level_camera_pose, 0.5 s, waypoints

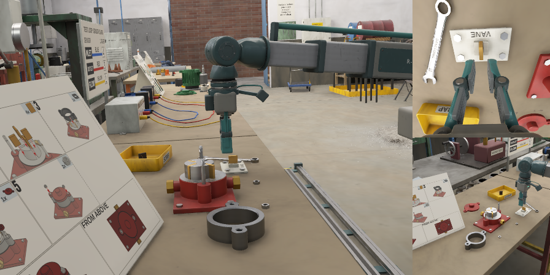R 36 243 1097, 0 100 0, 4 0 -100, 18. Base. Camera 302, -1 20 98, 100 5 0
R509561524500600500504500400018 B500500500

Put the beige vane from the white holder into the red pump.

R509567524500600500504500400018
